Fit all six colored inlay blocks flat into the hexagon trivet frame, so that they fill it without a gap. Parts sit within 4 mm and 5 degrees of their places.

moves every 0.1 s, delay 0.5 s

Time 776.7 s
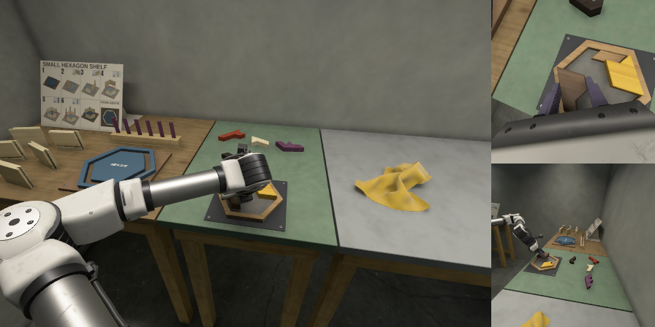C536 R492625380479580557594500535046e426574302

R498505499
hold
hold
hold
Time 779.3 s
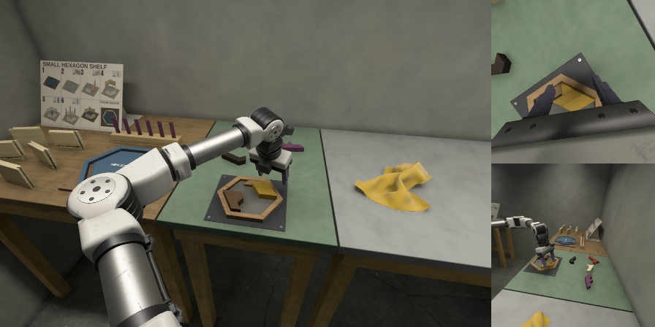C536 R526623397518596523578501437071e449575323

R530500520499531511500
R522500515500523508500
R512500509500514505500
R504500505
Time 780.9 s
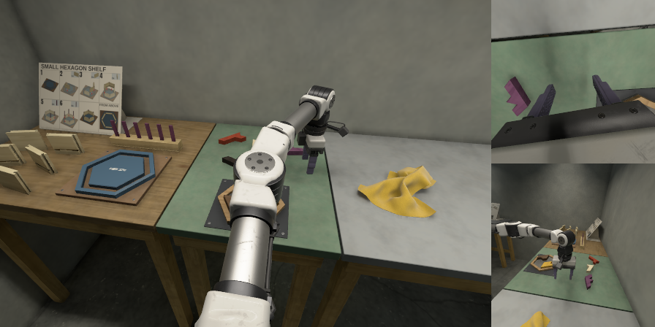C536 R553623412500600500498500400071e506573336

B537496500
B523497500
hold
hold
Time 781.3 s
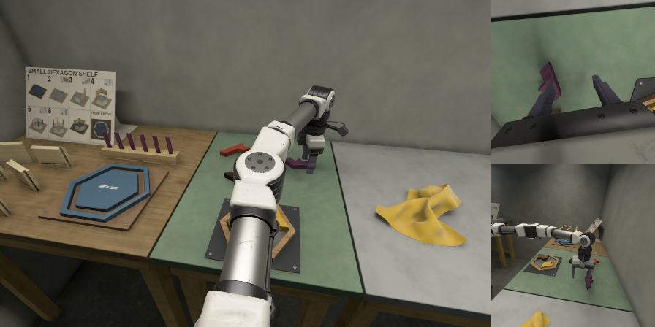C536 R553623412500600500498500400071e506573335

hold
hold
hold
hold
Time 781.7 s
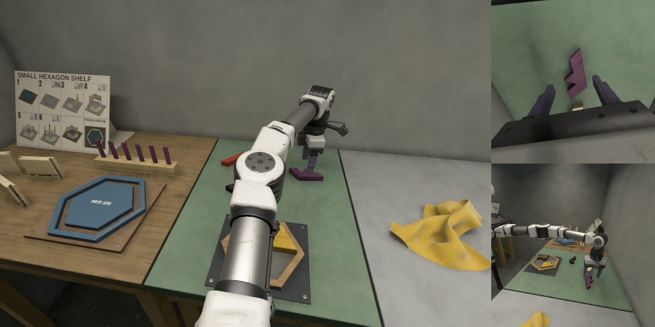C536 R553623412500600499498499400071e506573334

hold
hold
R500512500
R499522499
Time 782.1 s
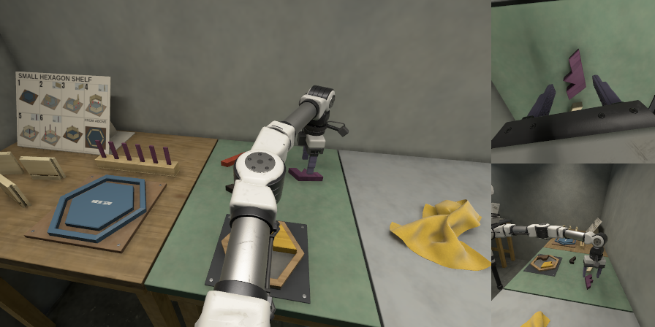C536 R553623412500600500498500400071e506573335

R499524499500499500500
R500518500
R500510499
R500503500
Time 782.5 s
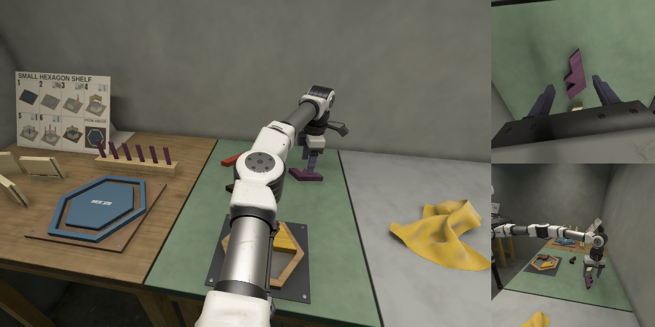C536 R553624412500600500498500400071e506574335

hold
hold
R500500500500500500460
R500500500500500500460
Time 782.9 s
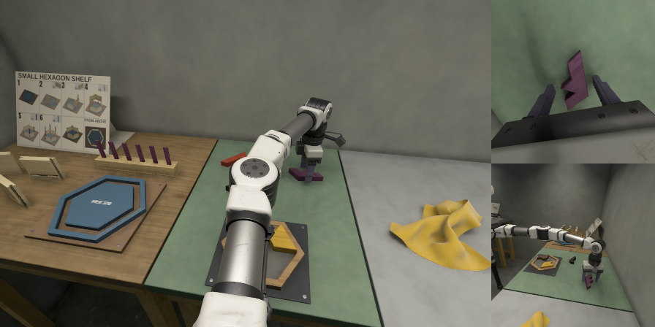C536 R553632412500600500499500400071e504578336

R500500500500500500460
hold
R500500500500500500460
R500500500500500500460
R500500500500500500490
R500500500500500500490
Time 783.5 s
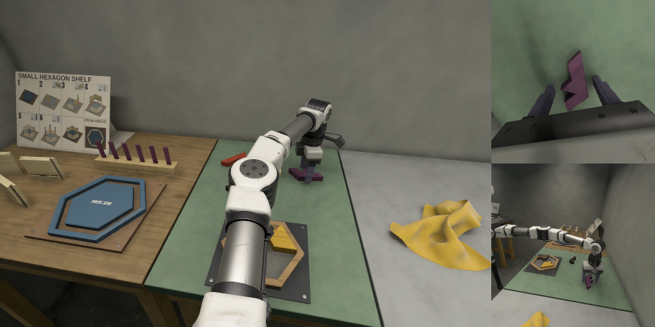C536 R552632412500600500499500400071e504578336

R500497500500500500490
R500483500
R500470499
R497471491500498500500
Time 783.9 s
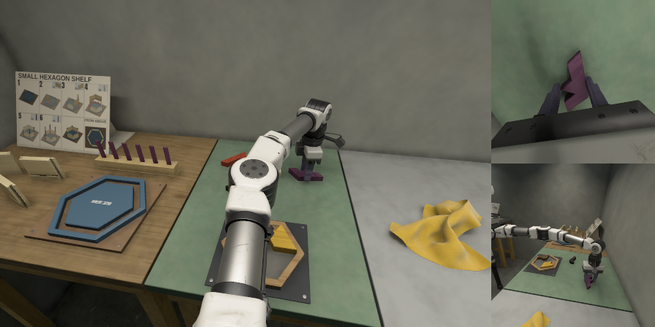C536 R552632412500600500499500400046e504578336

R493482481500494500500
R486492468500490500500
R482497457499487500500
R478499449499485499500
R477500444499483499500
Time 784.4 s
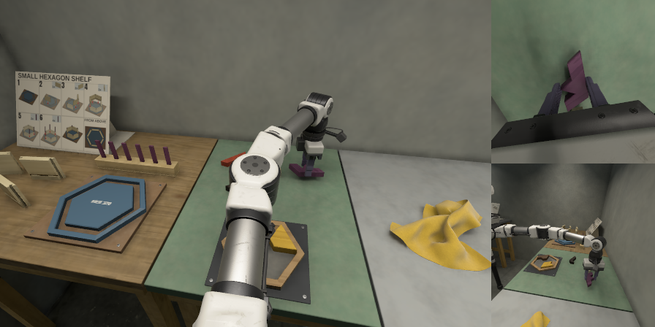C536 R552624411500600500499500400046e502573336

R475500440499482500500
R475500439499482500500
R475500439499482500500
R475500439499481500500
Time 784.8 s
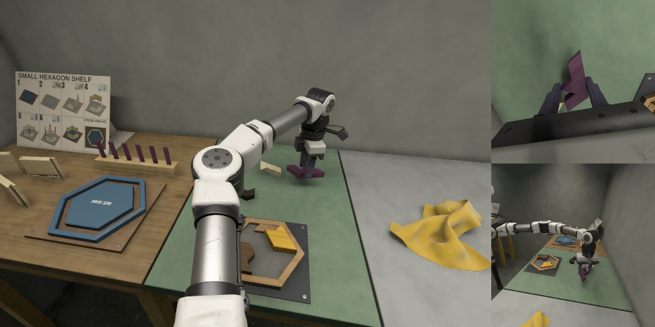C536 R547621397500600500515500401046e478570334

R476499439499481499500
R475500439499482499500
R475500440498482500500
R476500441498482500500
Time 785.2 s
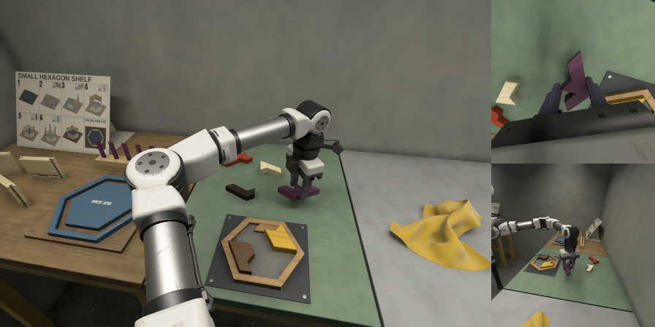C536 R536621372500600501539501408046e456568325

R480501449499485500500
R485502463499489500500
R492501479499493500500
R497500492
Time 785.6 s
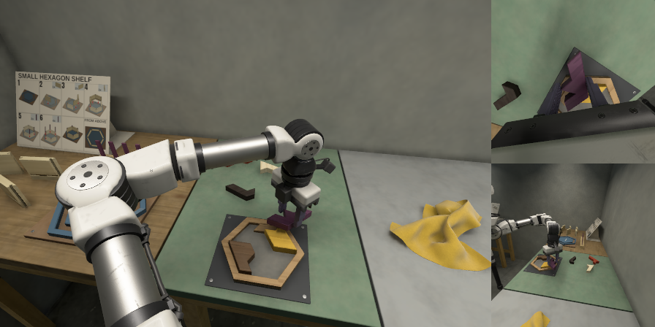C536 R526621347500600501562501421046e439564313

hold
hold
R499503499e498505500
R498505498499501500500
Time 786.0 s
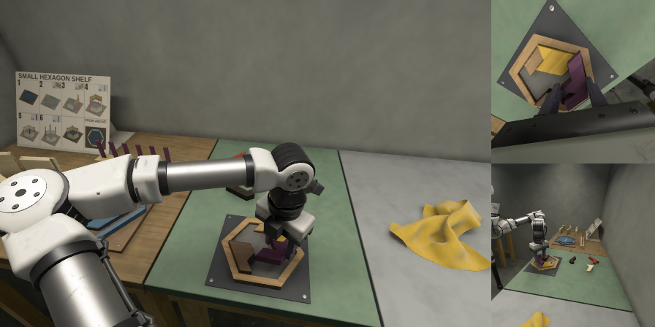C536 R518622328500600500576500435046e431562304

R498506498
R499505500
R500506500
R501506500
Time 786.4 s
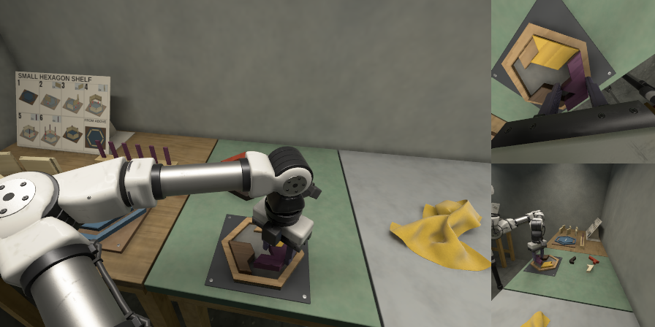C536 R518622327500600500577500436046e430563304

R500507500
R500507501
R500507501
R500507500
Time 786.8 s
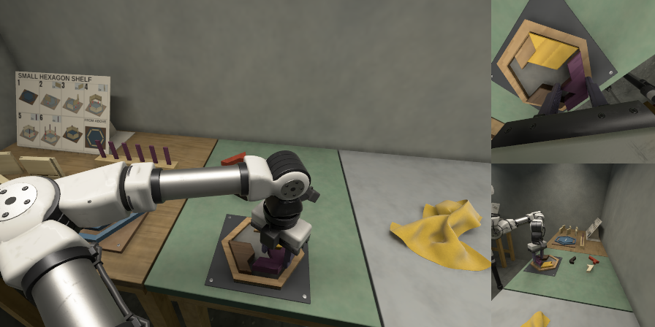C536 R517624327500600499576499435046e430564304

R500508499
R500507500500499500500
R500504500
hold
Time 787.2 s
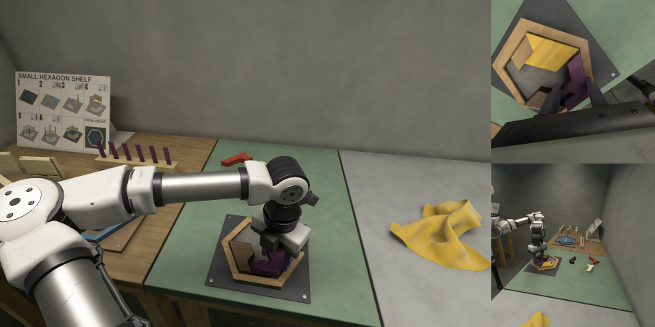C536 R517627327500600499576499435046e430566305

hold
R500501500500500500510
R500501500500500500507
hold
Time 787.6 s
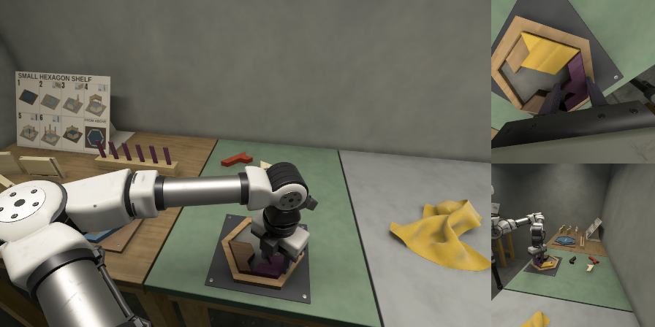C536 R517630327500600499577499436046e430567305

hold
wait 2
R500494500
R500482502
R496478511502501498500
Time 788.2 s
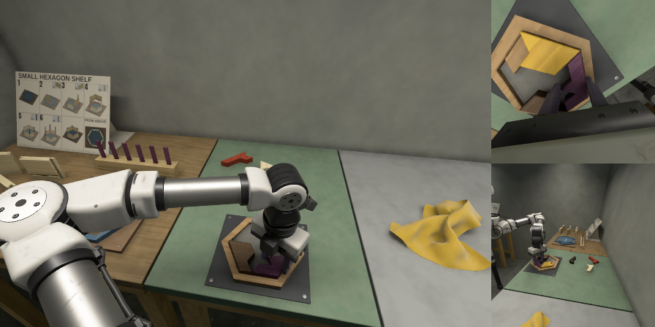C536 R517630327500600499577499436054e430567305

R490485526504502497500
R484494541506503495500
R481498553508504493500
R479500558509504492500
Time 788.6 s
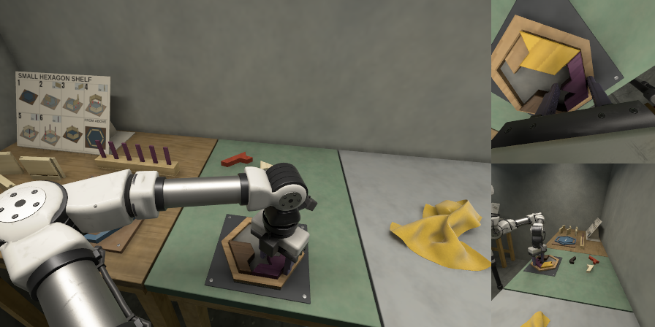C536 R517628327500600499577499436053e430565304

R477500559509504493500
R477500560509504493500e494523497
R478500560509504492500
R478500559509505492500
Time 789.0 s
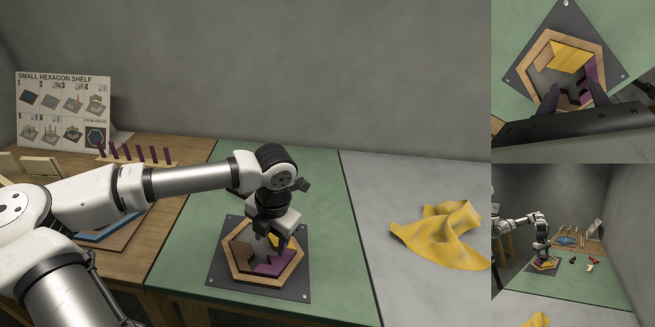C536 R513623339506600505575499433053e425568300

R478500559509505492500
R478499559509504491500
R478499560508504491500
R479499559508504491500
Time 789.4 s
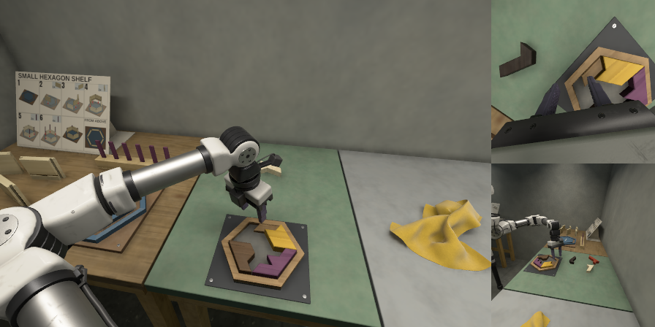C536 R504623364518597516570499429053e423577299

R480500559508504491500
R479502558508504492500
R479504557508504492500
R483505549507504492500
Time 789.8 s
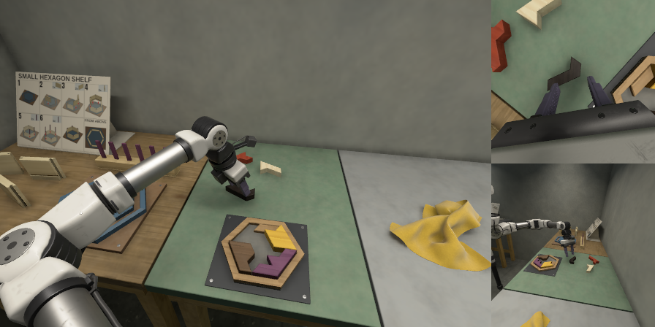C536 R494623389531591526565499424053e425585302

R488505536505503494500
R494503521504501497500
R498500509502500499500
hold
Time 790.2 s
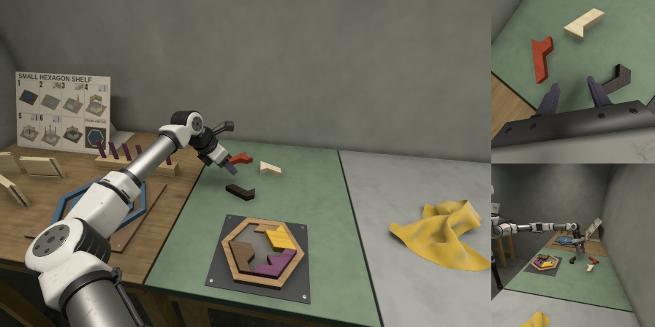C536 R485623413544584532560499420053e434591311

hold
hold
R505506503
R510513505
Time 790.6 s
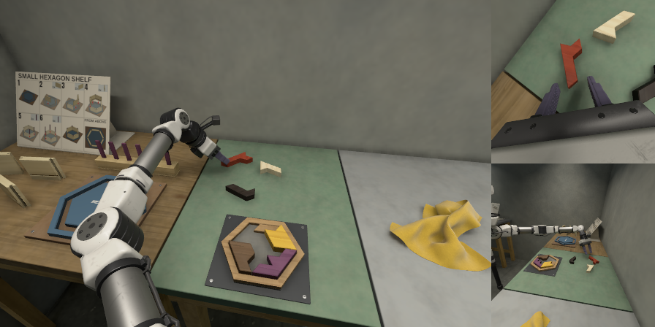C536 R480624427552578536557500418053e440592317

R513517507
R511515507
R507509504
hold
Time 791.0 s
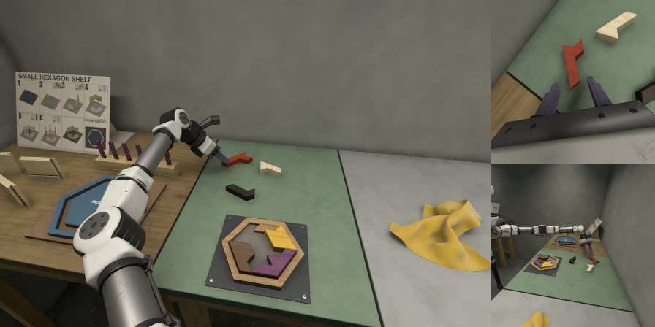C536 R481624427552578536557500418053e441593317

hold
hold
R500500500500499500460
R500500500500499500460
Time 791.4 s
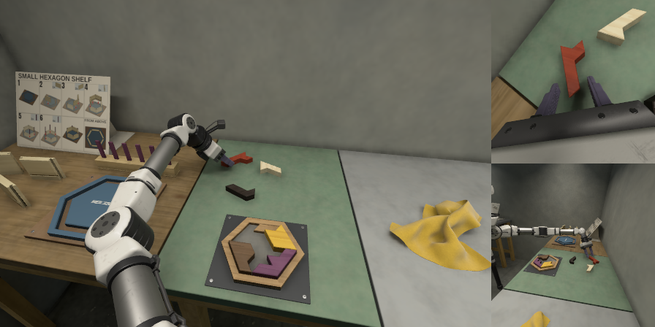C536 R485630430552578536557500418053e444595319

R500500500500500500460
R500500500500500500460
R500500500500500500467
hold
R500492500
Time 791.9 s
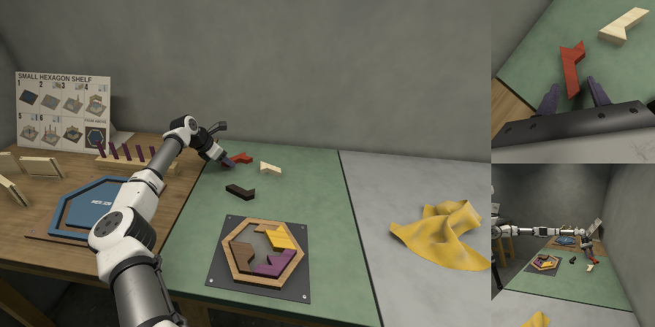C536 R486631430551578536558500418053e444595319

R500476501
R501469496501503500500
R504476487500508500500
R508488472500517500500
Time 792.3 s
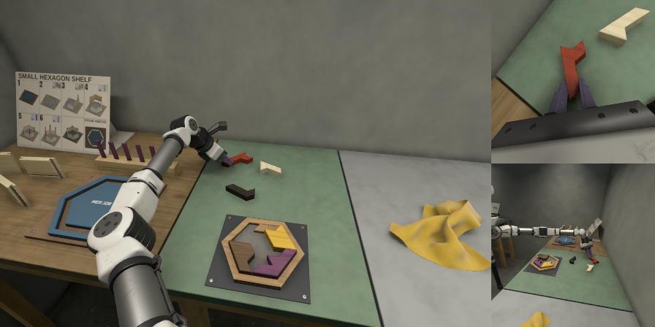C536 R486631430551578536558500418022e444595319

R513496456500527500500
R516500443500534499500
R518500438499537499500
R517500436499538500500
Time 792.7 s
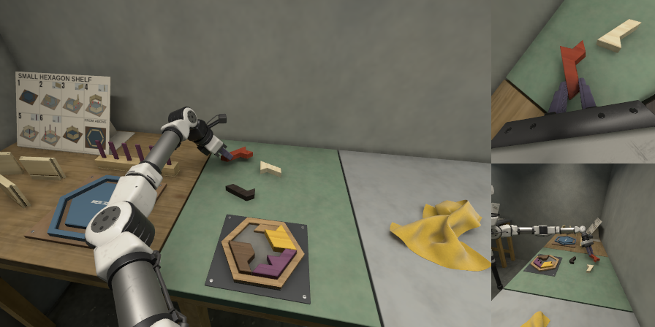C536 R486622428552578535555501417022e443591319

R517500436499539500500
R515500436499539500500
R515500437499539500500e497502497
R514500437499539500500e494489496
